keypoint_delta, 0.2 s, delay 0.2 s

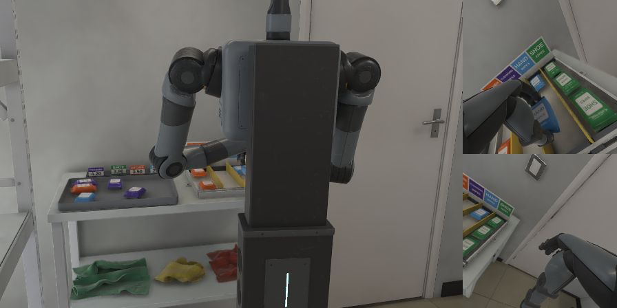R 392 259 1530, 0 100 0, -10 0 99, 96, tips 17 -13 122, 29 106 123, 6 107 125, -18 107 121. L 74 433 1538, 0 100 -1, 24 -1 -97, 57, tips 17 -9 124, 27 -83 125, 6 -83 125, -13 -40 65. Base. Camera 511, 0 24 97, 100 -2 0

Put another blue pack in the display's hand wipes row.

R499500500 L509507500500500504502500495t500498500i500501500m500502500r500500499 B500500500
